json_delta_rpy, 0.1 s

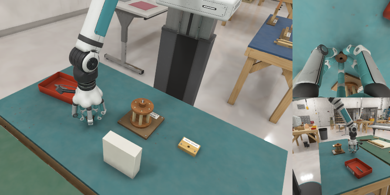R 637 -100 36, 0 0 -100, -88 47 0, 25, tips 0 -21 146, 20 -7 146, 12 16 145, -13 17 146, -20 -6 145. Camera 1054 316 617, -70 -32 -63, -49 87 10

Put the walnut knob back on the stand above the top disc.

{"arm": {"position": {"x": -3.4, "y": 4.5, "z": 20.7}, "rotation": {"roll": 0.0, "pitch": -0.1, "yaw": 2.3}, "grip": 0.07, "thumb": {"thumb_x": 0.0, "thumb_y": 1.1, "thumb_z": -0.6}, "index": {"index_x": -1.5, "index_y": 0.5, "index_z": -1.0}, "middle": {"middle_x": -1.0, "middle_y": -1.2, "middle_z": -1.0}, "little": {"little_x": 1.1, "little_y": -0.3, "little_z": -0.9}}}
